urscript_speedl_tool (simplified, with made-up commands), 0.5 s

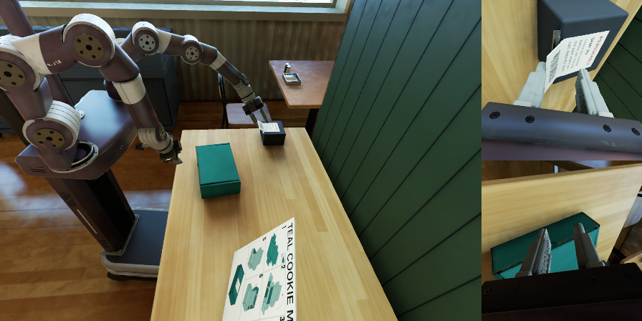R -232 629 667, 13 88 46, -26 -42 87, 35. L 130 660 969, 52 80 -30, 85 -53 6, 42. Base. Camera 1545, 2 69 72, 100 -3 0

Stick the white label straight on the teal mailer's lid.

right: speedl(in_tool([-0.007, -0.002, 0.004, 0.00, 0.01, -0.01]), a=5)
right: rq_move(255)
left: speedl(in_tool([0.001, -0.001, 0.000, -0.01, -0.01, 0.00]), a=5)
left: rq_move(255)
set_base([0.000, 0.000, 0.000])
